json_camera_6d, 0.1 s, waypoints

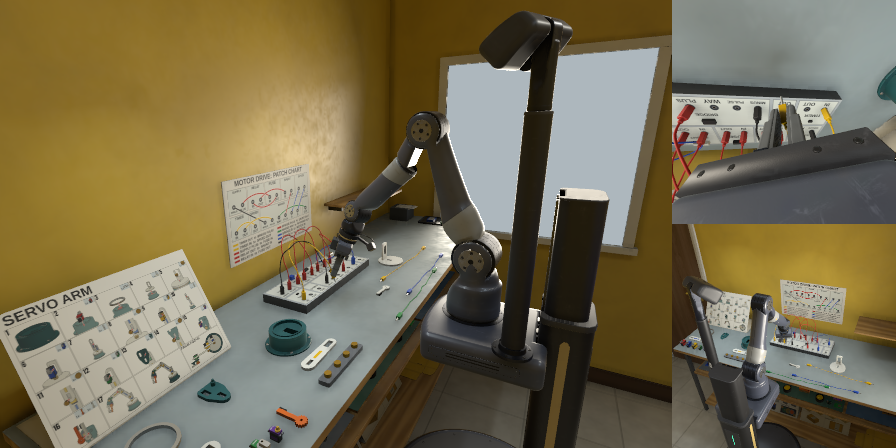R -5 160 1289, -34 89 29, -11 27 -96, 11. Base. Camera 606, -3 -96 -27
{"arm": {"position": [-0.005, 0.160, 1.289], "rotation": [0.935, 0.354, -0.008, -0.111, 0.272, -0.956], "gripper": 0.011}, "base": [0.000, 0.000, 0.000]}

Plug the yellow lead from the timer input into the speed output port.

{"arm": {"position": [-0.032, 0.167, 1.305], "rotation": [0.848, 0.513, 0.129, -0.016, 0.270, -0.963], "gripper": 0.000}, "base": [0.000, 0.000, 0.000]}
